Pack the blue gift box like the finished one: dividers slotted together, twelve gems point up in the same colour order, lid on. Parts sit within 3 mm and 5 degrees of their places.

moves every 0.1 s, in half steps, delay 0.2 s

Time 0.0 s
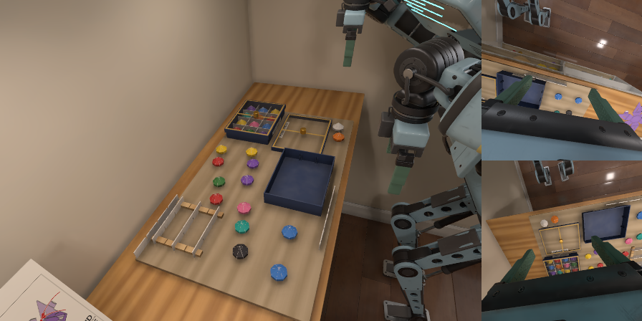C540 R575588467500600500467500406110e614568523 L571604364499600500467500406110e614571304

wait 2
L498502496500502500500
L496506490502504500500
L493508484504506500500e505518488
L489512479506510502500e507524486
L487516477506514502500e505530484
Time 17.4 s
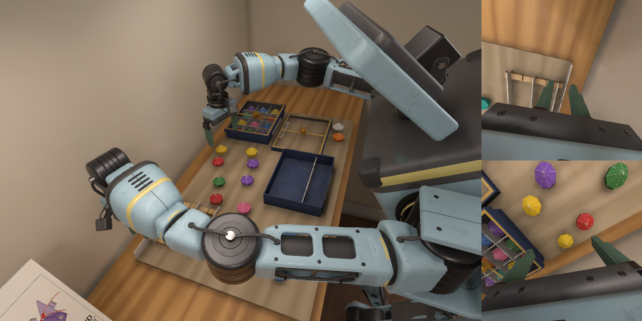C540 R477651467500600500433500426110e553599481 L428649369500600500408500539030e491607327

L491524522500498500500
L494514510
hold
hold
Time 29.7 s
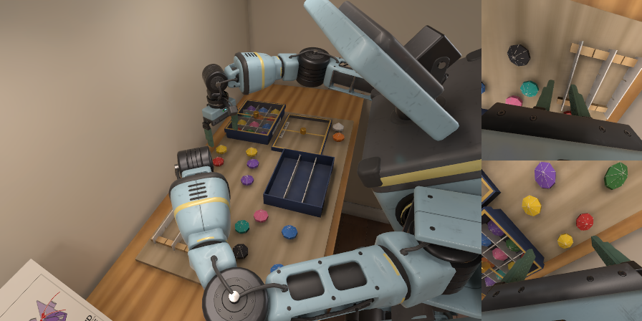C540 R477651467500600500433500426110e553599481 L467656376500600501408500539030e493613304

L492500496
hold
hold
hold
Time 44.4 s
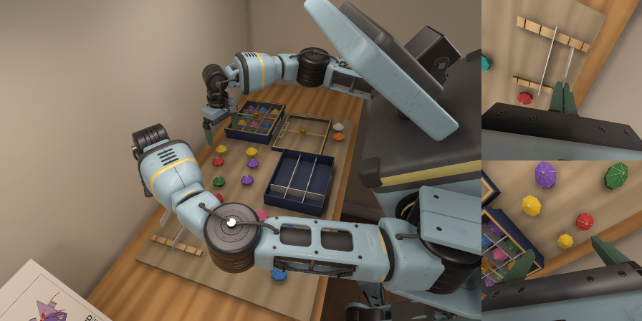C540 R477651467500600500433500426110e553599481 L446649393499600500403499525001e492607331

L586502536500464500500
L586500536502464498500
L584500534502464498500
L584500534502464500500
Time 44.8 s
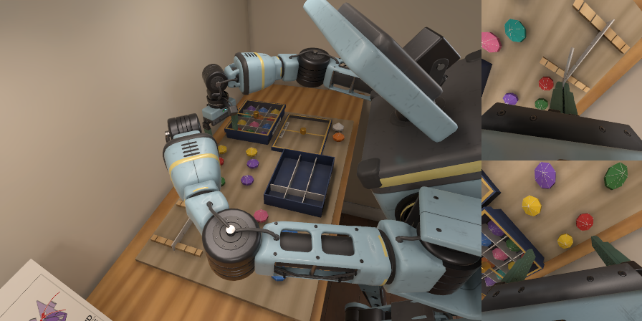C540 R477651467500600500433500426110e553600481 L465648401498600501400498498001e491608329

L584500534502464500500e503496518
L584500536502462498500e503496526
L584502536500462498500e506498534
L584502534500464498500e506500534
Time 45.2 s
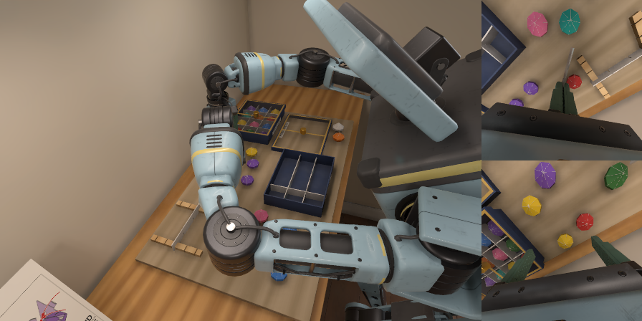C540 R477651467500600500433500426110e553599481 L483648408498600502404498471001e492608332

L582498534502464500500e508494540
L584502532500464500500
L584496534500464500500
L584500534502464500500
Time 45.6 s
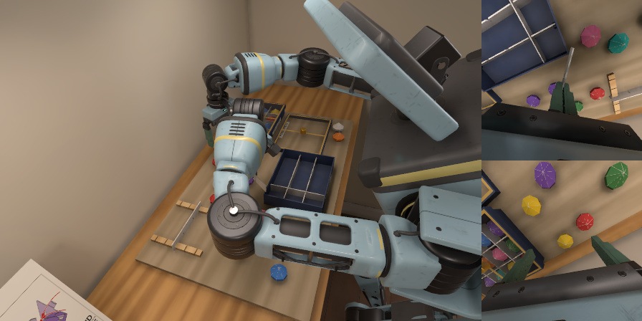C540 R477651467500600500433500426110e553599481 L504649417497600502418499443001e494607342

L582500534502464500500
L584500534500464498500
L584500534500464500500
L578500532502466500500e527490555
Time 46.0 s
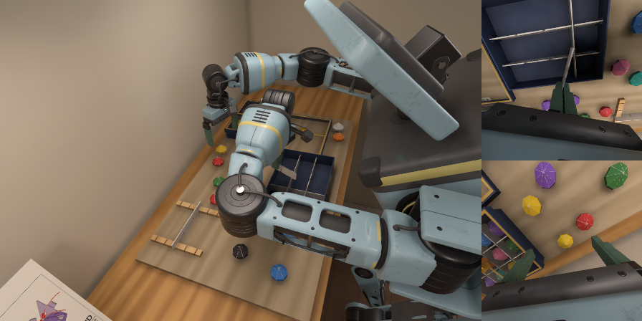C540 R477651467500600500433500426110e553599481 L520649424496600502434499425001e496607351

L567500529502468500500e526490549
L553506521500476500500e522494537
L537516514500484500500
L518518509502492500500
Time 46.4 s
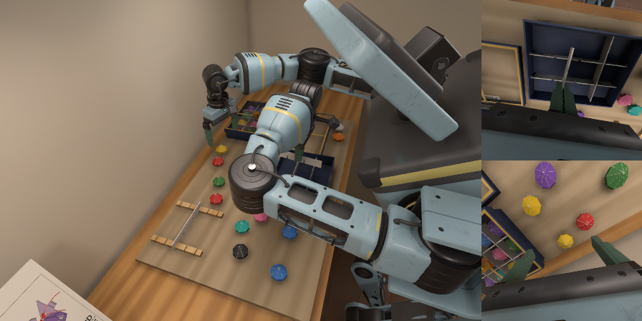C540 R477651467501600500433500426110e553599481 L537649431496600502456500410001e502605364

L506510504
L500502500500500498500
hold
hold
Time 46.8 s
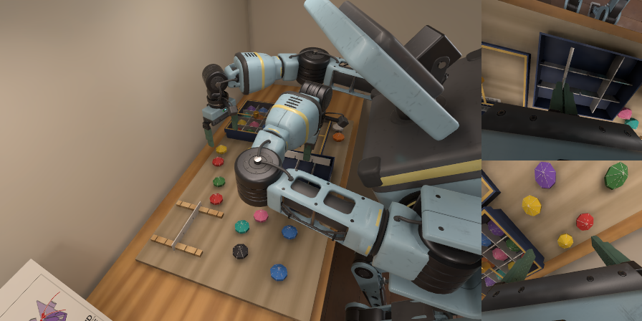C540 R477651467500600500433500426110e553599481 L542651433495600502463500407001e504605367

hold
L502502498
L502506496498500500500
L502512498
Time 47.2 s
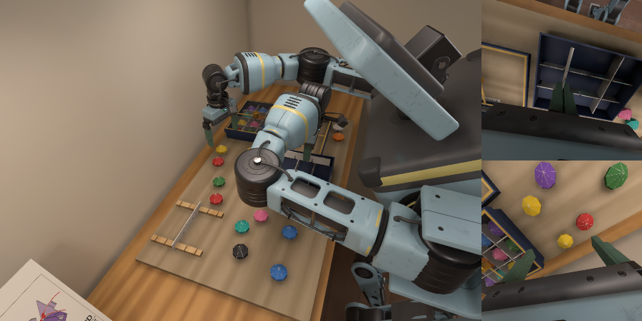C540 R477651467500600500433500426110e553599481 L542652433496600502463500407001e504606367

L502514500
L504510498
L508504498
L506504498498500496500
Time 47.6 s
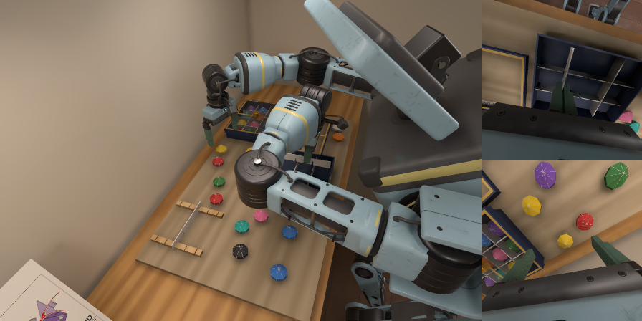C540 R477651467500600500433500426110e553599481 L543654433496600501463499407001e504607367

L502508500498500492500
L498514500498500494500
L498518500
L500520500
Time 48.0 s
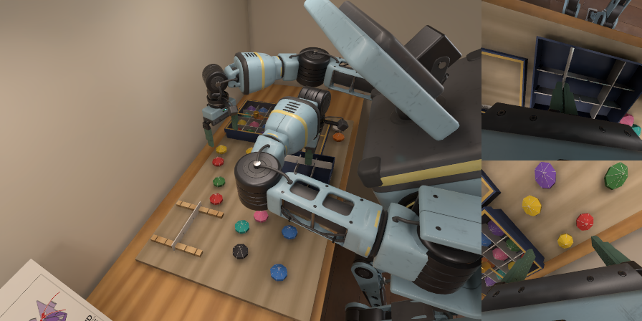C540 R477651467500600500433500426110e553599481 L544655433500600499463499407001e504608367

L500522500
L498522500
L498522500
L500518500
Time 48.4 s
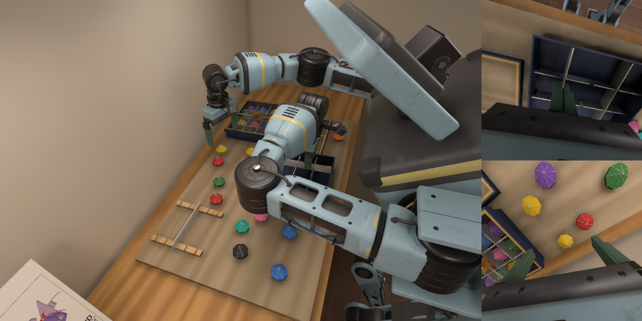C540 R477651467500600500433500426110e553599481 L544660433500600499463499407001e504611367

L500516500
L500508500
hold
hold
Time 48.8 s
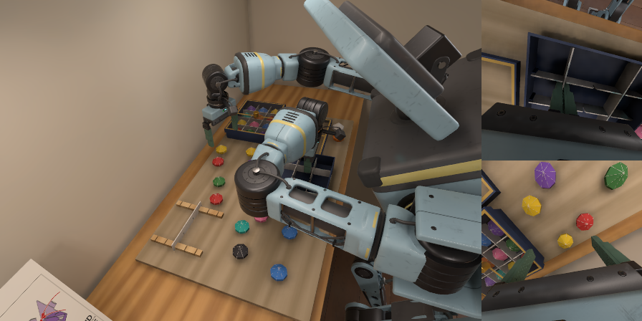C540 R477651467500600500433500426110e553599481 L544664433500600499463499407001e504613367

hold
hold
L500502500500500498529
hold
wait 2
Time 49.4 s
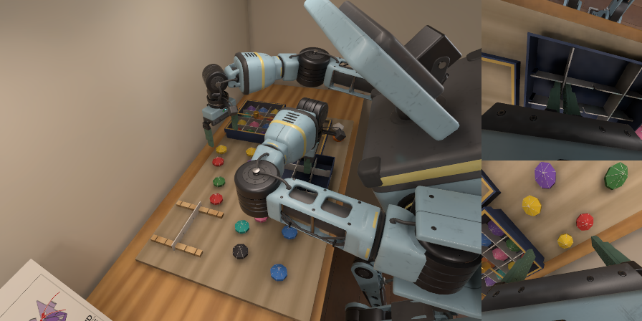C540 R477651467500600500433500426110e553599481 L544664433500600499463499407015e504614367

hold
hold
L500488500
L500470500
L500456500
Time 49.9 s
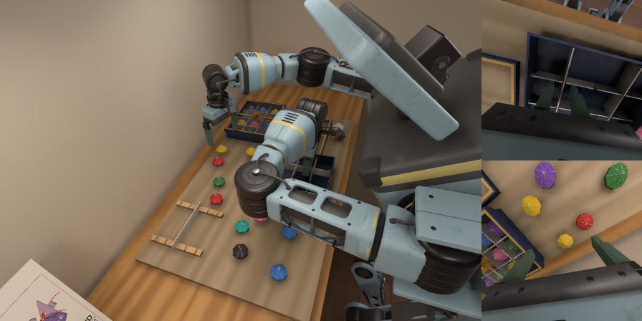C540 R477651467500600500433500426110e553599481 L544664433500600499463499407030e504614367

L500450500
L492460496500502502500
L482478491500508500500
L465494480500518500500
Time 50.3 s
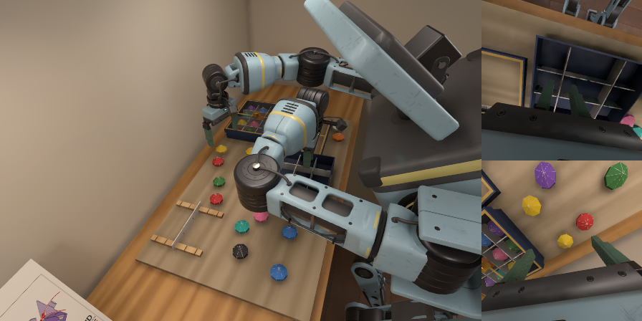C540 R477651467500600500433500426110e553599481 L543654432500600499463500407030e504610367

L444502469500528500500
L430502461500532500500e469498439
L426502458500534500500
L426502458500536500500
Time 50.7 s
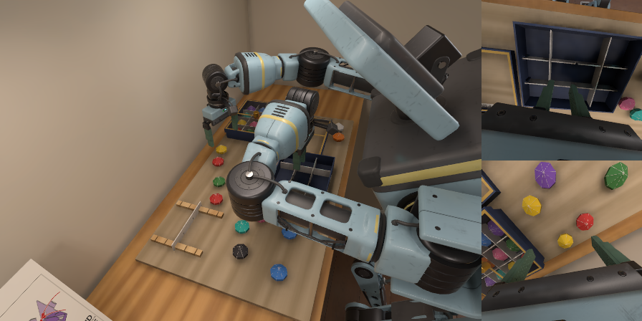C540 R477651467500600500433500426110e553599481 L534653427500600499448499415030e500609361

L426504460500536500500
L426504460500536500500
L426502458500536500500
L426502458500538500500
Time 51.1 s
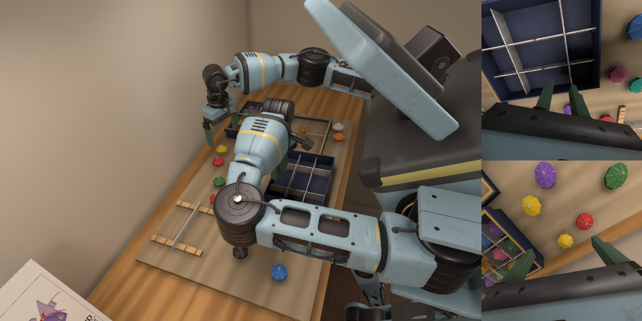C540 R477651467500600500433500426110e553599481 L517653418500600500427500432030e495610347

L426504458500536500500
L426504458500536500500
L426502460500536502500
L424502460500536502500e496496456
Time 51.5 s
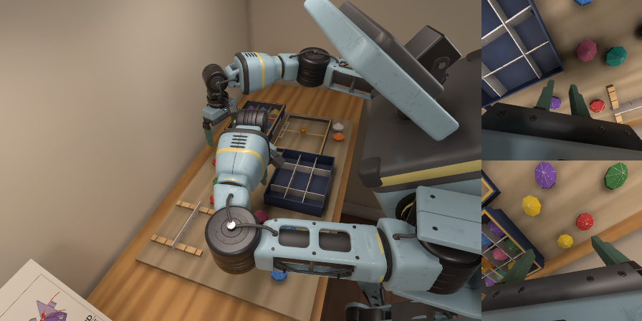C540 R477651467500600500433500426110e553599481 L499654407500600500409500458030e491612331

L426502458500536500500e498494458
L424502458500538500500
L424502458500538502500
L426504458500536500500
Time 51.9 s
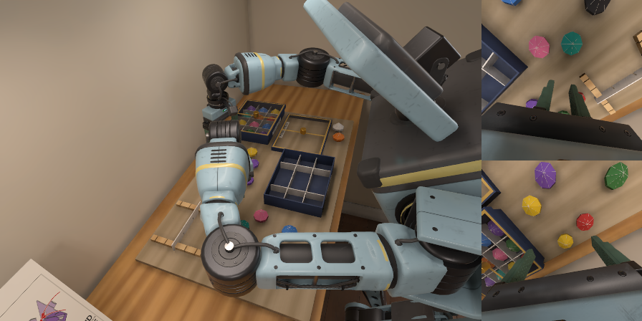C540 R477650467500600500433500426110e553599481 L482654397500600500401500485030e491611322

L426502460500536500500
L426504460500536502500
L426504458500536502500
L430502459500534500500
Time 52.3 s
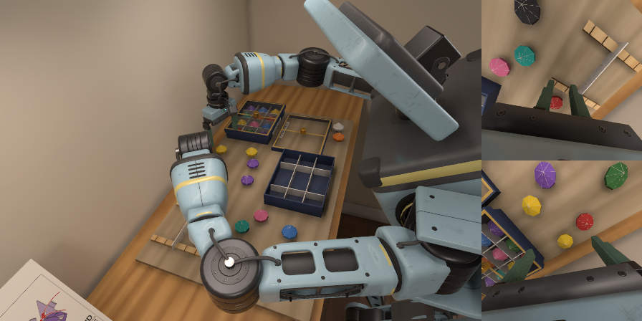C540 R477651467500600500433500426110e553599481 L468655389501600500400501509030e491612317

L436502465500532500500e500490496
L451502474500524502500
L467500484500516502500
L484500491
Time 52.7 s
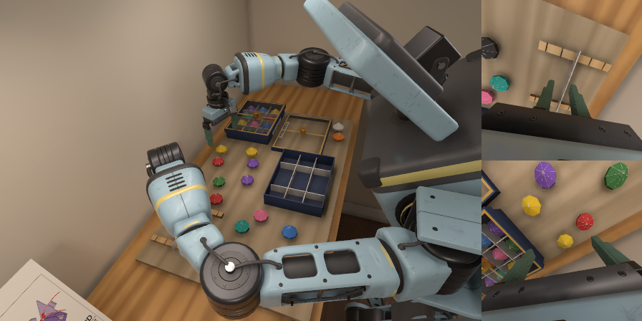C540 R477651467500600500433500426110e553599481 L453655381501600500406501533030e491611315

L494500496500504500500
hold
hold
hold
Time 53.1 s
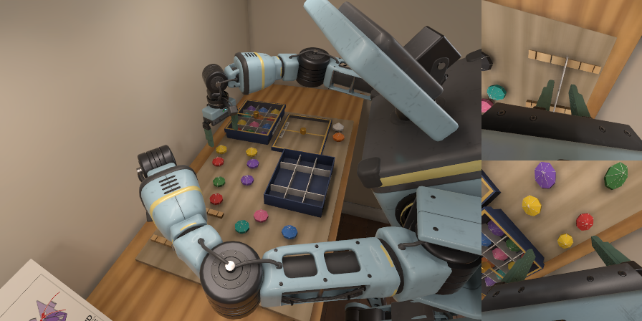C540 R477651467500600500433500426110e553599481 L449655379500600500408500539030e491611315

hold
L502506504
L502512506
L504522510
L505528512
L505528514
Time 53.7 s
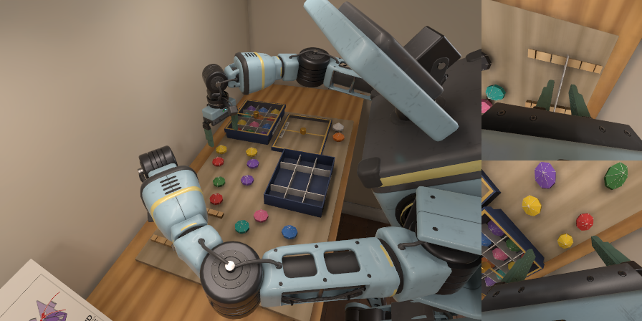C540 R477651467500600500433500426110e553599481 L450657380500600500408500539030e491611315

L505524512
L504518508
L502512504
hold
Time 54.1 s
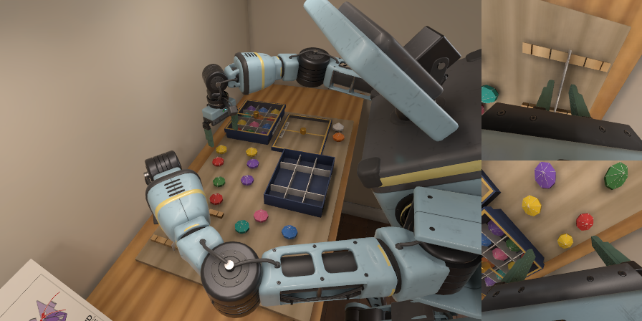C540 R477651467500600500433500426110e553599481 L451663382500600500408500539030e491614317

L500502500
hold
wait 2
R500500500500500500460 L500500500500500500470
R500500500500500500460
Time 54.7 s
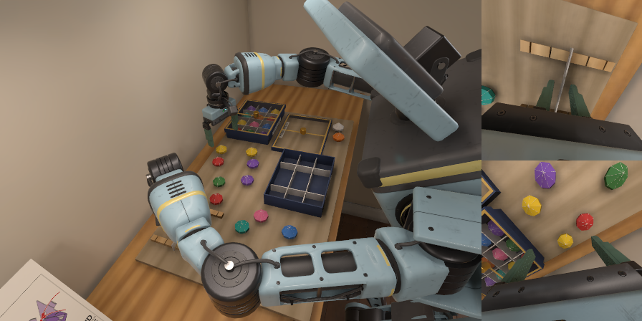C540 R477651467500600500433500426110e553599481 L451664383500600500408500539030e491615317

R500500500500500500460
R500500500500500500460
hold
hold
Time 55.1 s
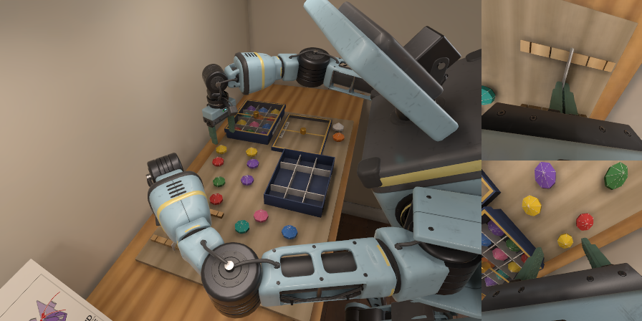C540 R477651467500600500433500426067e553599481 L451664383500600500408500539001e491615317

hold
hold
L500488500
R500500498500498500500 L500470500
R498502494500492500500 L506448502500496502500
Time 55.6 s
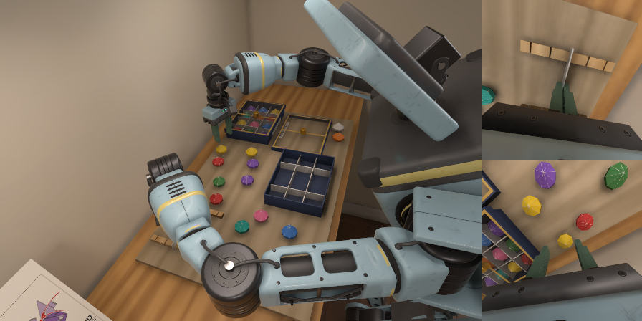C540 R477651467500600500433500426049e553599481 L451664383500600500408500538001e491615317

R498504490500488500500 L516434507500490500500
R497504488500486500500 L535438514500482500500e500468502
R495506486500484500500 L553458523500472500500e500476502
R495506486500482500500 L565480529500466500500e500490502
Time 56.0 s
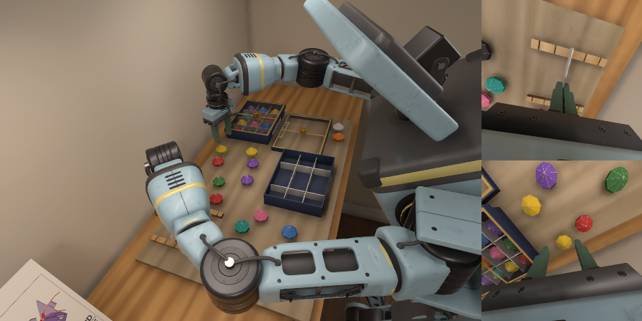C540 R477651466500600500437500423049e552600480 L453654383500600500406500535001e491611317

R495508486500482500500 L567494529500464500500e500500502
R495506486500482500500 L569500529502464500500e500502502
R495506484500480500500 L570500531502464498500
R493506484500480500500 L570500531502464498500
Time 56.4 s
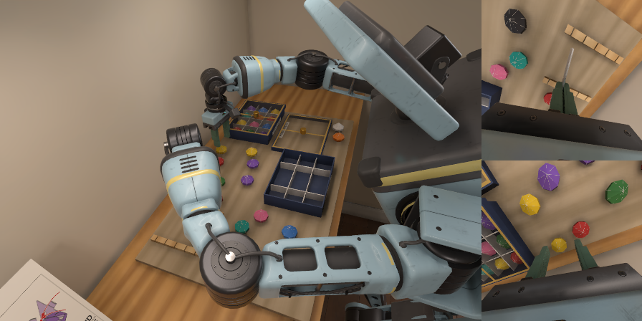C540 R476653463500600500447500415049e551600478 L466648389499600500401499512001e491608317

R493508486500480500500 L569500529500464500500
R495506486500482500500 L567500529500464500500
R495506484500482500500 L567500529502464500500
R495506484500480502500 L569500529502464500500
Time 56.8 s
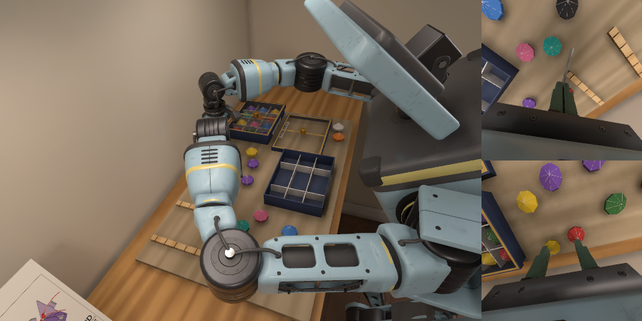C540 R475654460501600500461500408049e550601476 L481648396499600501401499484001e491608320

R495506486500480502500 L569500529500464498500e502488532
R495506486500482500500 L570500531500464498500e502488536
R495508486500484500500 L568498531502464500500
R495506486500484500500 L567500529500464500500
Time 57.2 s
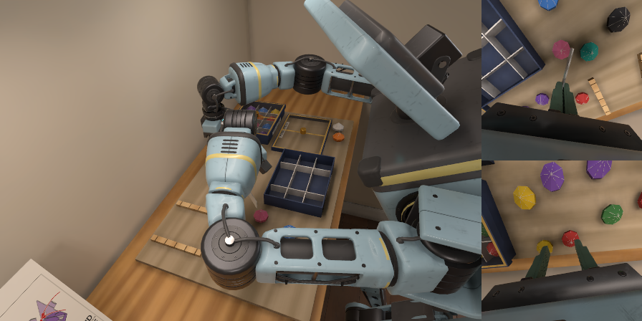C540 R473655456500600500477500403049e548602473 L499648403498600501411499455001e491607328

R495502488500484500500 L567498529500464500500
R498504490500488500500 L569500529502464500500
R498504492500492500500 L569500529502462500500
R498502494500494500500 L569500529500462500500
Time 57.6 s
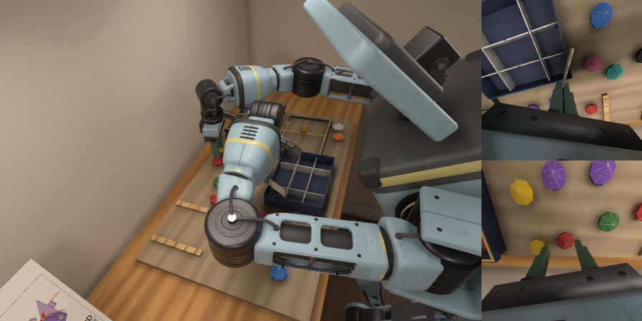C540 R472657453500600500489500401049e547603471 L514648410497600501426499432001e493606338

R500502498500496500500 L567500529500464500500
L563500527502466500500
R500500500 L557502523502470500500
L545508520500476500500
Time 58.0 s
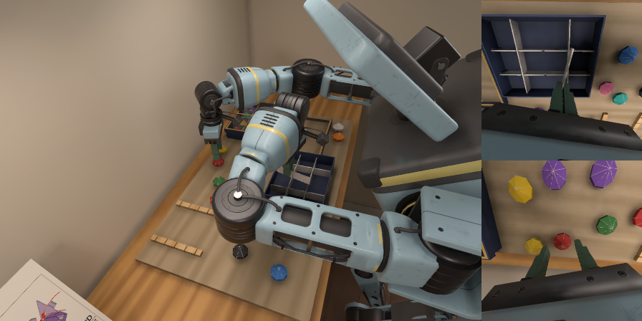C540 R472657452500600500493500400049e547604471 L527648416496600501445499416001e495605347

L529516513500484500500e509496522
L514516507502492498500e504502510
L504508502
hold
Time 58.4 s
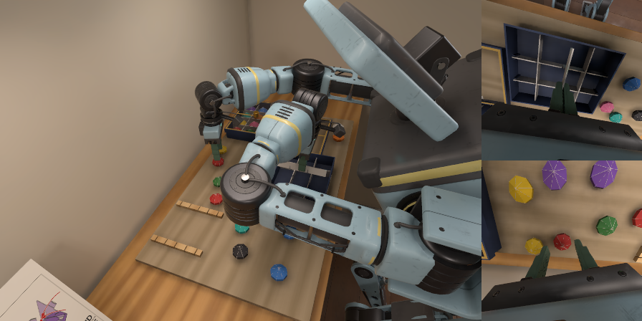C540 R472657452500600500493500400049e547603471 L537650420496600501462500407001e498604355

hold
hold
hold
R500502500 L502510500498500502500
R500506500 L502520498
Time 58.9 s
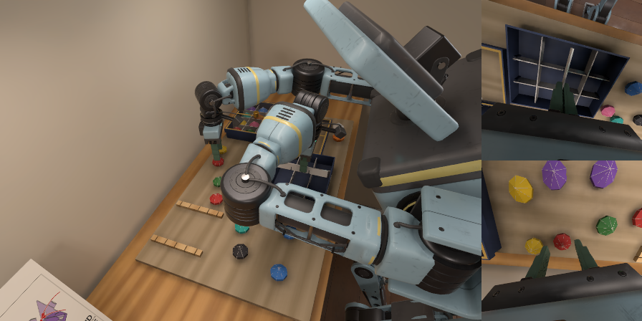C540 R472657452500600500493500400049e547603471 L538651420497600502463500407001e498605355

R500512500 L506514498
R500514500 L508506496
R500518500 L506504498498500496500
R500520500 L500508500498500492500
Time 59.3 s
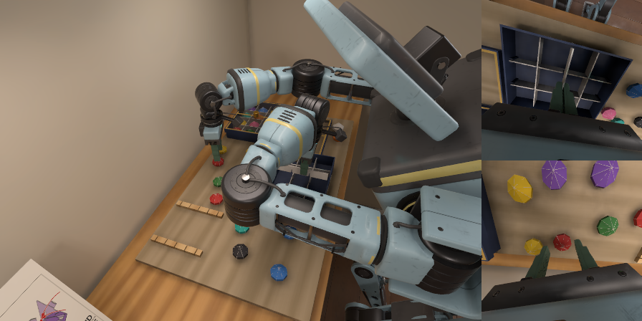C540 R472658452500600500493500400049e547604471 L538654420496600501463499407001e498606356

R500520500 L498514500498500494500
R500518500 L498518500
R500516500 L500520500
R500512500 L500522500
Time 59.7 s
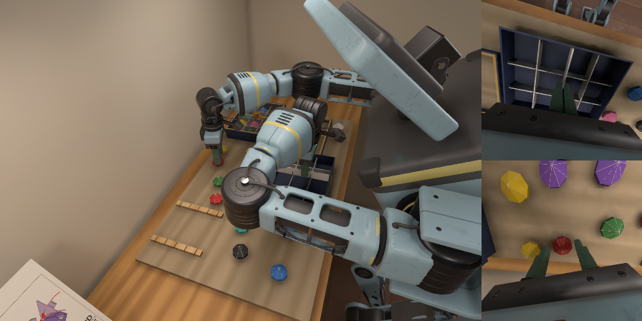C540 R472663452500600500493500400049e547606471 L539656420499600500463499407001e498608355

R500508500 L500522500
R500506500 L500520500
L500518500
L500516500
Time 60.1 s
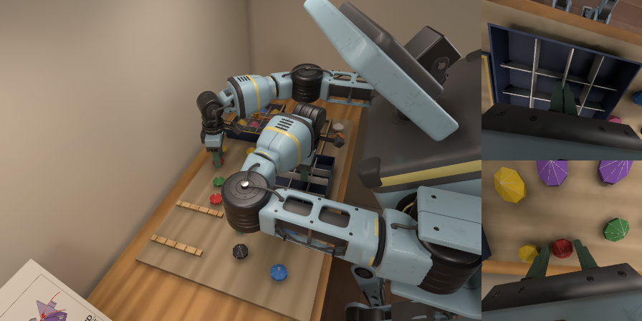C540 R472665452500600500493500400049e547608471 L539660420499600499463499407001e498611355

L500508500
hold
hold
hold
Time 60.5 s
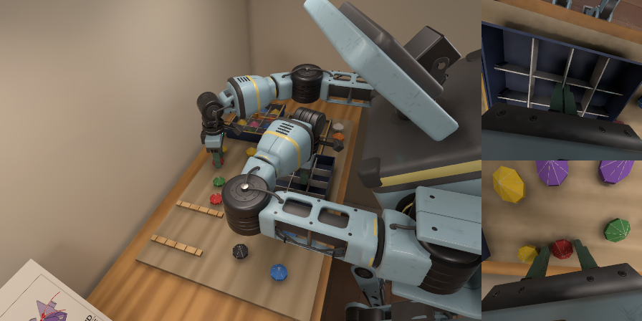C540 R472666452500600500493500400049e547608471 L539663420499600499463499407001e498613355

hold
R500500500500500500488 L500500500500500500540
L500500500500500500540
L500500500500500500540
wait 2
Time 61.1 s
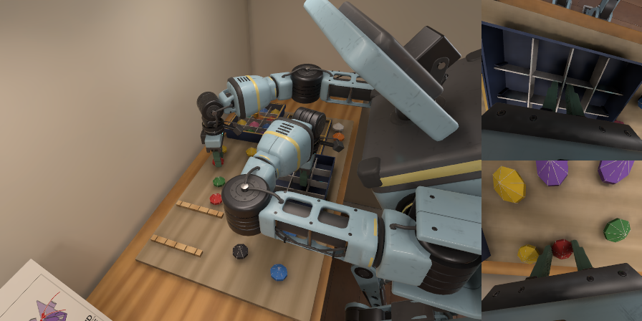C540 R472666452500600500493500400038e547608471 L539663420499600499463499407023e498613355

hold
R500492500 L500488500
R502480498 L500468500
R510464492500498500500 L500454500
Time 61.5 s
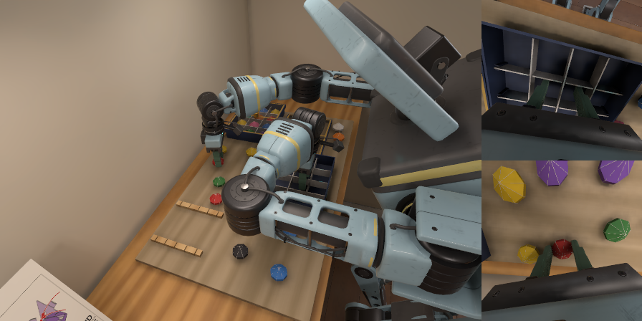C540 R472666452500600500493500400038e547608471 L539663420499600499463499407049e498612355

R521450481500494500500 L500452500
R532446468500490500500 L495462488500502500500
R544452458500488500500 L489482471500506500500
R552466451500486500500 L479496445500508500500e479496445
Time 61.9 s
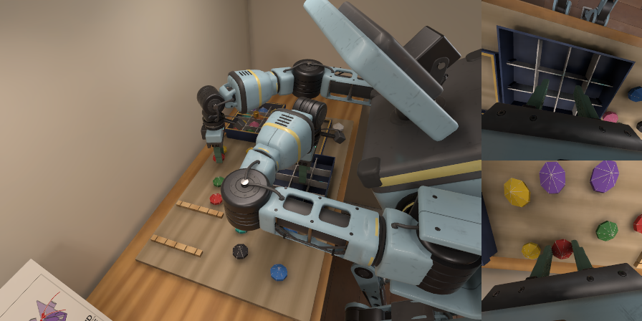C540 R474658450500600500495500400038e548604473 L539655420499600500463499407049e498608355

R555480447500482500500 L470502417500512500500e474500417
R557490445500482498500 L465504402500516500500e475506399
R557496445500482498500 L463504398500516498500e481512389
R557502445500482500500 L463504398498516498500e488512386
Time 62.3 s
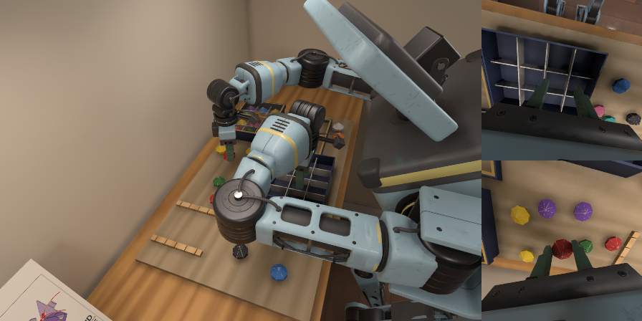C540 R485651440499600500506500400038e552599479 L534652408499600500457499410049e494607343

R557504445498484500500 L463504400498516500500e496512382
R557506445498484498500e502492500 L463506400500516500500e508506375
R559510443500482498500 L463506398500516498500e520508373
R557508443500482500500 L463504398498516500500
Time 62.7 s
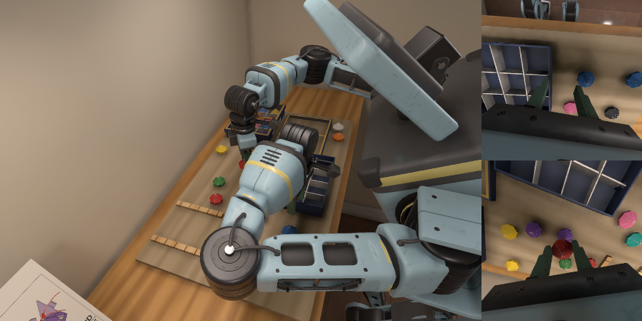C540 R498650428499600500519500402038e553597482 L526653385499600500446500416049e491610318

R553506447500484500500 L463504400498516500500
R550506453500486498500 L465504406500514500500
R542506460500488498500 L468504411500512500500
R531504470500490500500 L475504431500510500500
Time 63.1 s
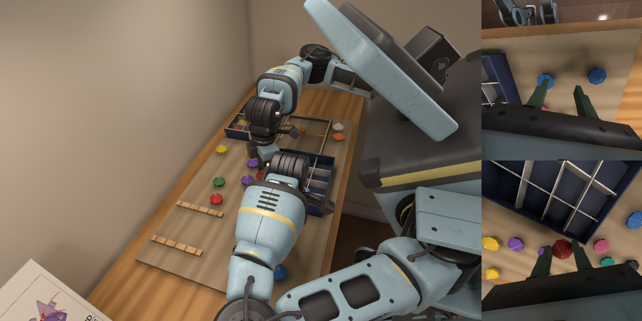C540 R512652414499600500533500406038e552596479 L517655360500600500435500424049e501612283

R519502483500494500500 L484502457500508500500
R510502492 L491500476
L496500492498502500500
hold
